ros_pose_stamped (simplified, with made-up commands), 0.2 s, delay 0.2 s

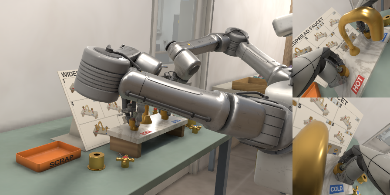R 557 -96 108, -1 -1 -100, 90 -44 0, 30, tips 15 28 134, 25 74 135, 5 74 135, -11 43 66. L 557 108 106, 0 -1 -100, -90 44 0, 30, tips 15 -28 134, 26 -74 135, 7 -74 135, -11 -43 65. Base. Camera -113 996 428, 56 -80 -21, -81 -58 5
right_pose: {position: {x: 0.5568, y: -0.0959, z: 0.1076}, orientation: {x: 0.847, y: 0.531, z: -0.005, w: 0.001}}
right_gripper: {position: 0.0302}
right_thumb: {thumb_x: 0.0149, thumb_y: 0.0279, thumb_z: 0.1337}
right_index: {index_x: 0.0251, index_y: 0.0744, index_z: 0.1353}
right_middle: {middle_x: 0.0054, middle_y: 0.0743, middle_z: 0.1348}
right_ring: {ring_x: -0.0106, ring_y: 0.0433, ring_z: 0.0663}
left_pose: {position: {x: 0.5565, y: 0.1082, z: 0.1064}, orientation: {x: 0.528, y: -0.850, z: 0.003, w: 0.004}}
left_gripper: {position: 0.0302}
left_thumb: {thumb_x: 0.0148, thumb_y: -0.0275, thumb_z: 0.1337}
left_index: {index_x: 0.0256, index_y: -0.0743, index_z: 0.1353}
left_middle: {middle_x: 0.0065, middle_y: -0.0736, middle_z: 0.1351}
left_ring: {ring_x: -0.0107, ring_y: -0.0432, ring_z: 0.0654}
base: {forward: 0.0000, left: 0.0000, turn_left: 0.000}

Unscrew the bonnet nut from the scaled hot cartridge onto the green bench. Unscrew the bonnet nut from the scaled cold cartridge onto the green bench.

right_pose: {position: {x: 0.5565, y: -0.0972, z: 0.1074}, orientation: {x: 0.528, y: 0.849, z: -0.001, w: -0.001}}
right_gripper: {position: 0.0153}
right_thumb: {thumb_x: 0.0179, thumb_y: 0.0612, thumb_z: 0.1206}
right_index: {index_x: 0.0230, index_y: 0.0554, index_z: 0.1301}
right_middle: {middle_x: 0.0056, middle_y: 0.0578, middle_z: 0.1287}
right_ring: {ring_x: -0.0106, ring_y: 0.0443, ring_z: 0.0624}
left_pose: {position: {x: 0.5573, y: 0.1067, z: 0.1068}, orientation: {x: 0.849, y: -0.529, z: 0.000, w: 0.001}}
left_gripper: {position: 0.0155}
left_thumb: {thumb_x: 0.0178, thumb_y: -0.0624, thumb_z: 0.1205}
left_index: {index_x: 0.0230, index_y: -0.0557, index_z: 0.1294}
left_middle: {middle_x: 0.0058, middle_y: -0.0561, middle_z: 0.1278}
left_ring: {ring_x: -0.0107, ring_y: -0.0446, ring_z: 0.0614}
base: {forward: 0.0001, left: 0.0001, turn_left: 0.000}
